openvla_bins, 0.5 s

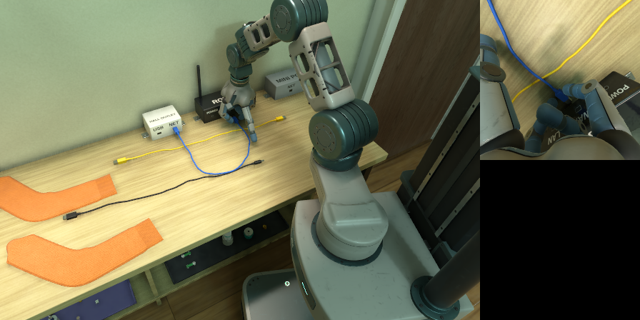R -14 -149 1213, -7 62 78, -46 -72 52, 84, tips 0 -126 136, 20 0 158, 0 -23 98, -20 0 158. Base. Camera 1551, 2 -69 -73

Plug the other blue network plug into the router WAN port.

128 129 130 128 128 128 133 128 128 128 123 128 128 128 128 128 133 128 128 128 128 128
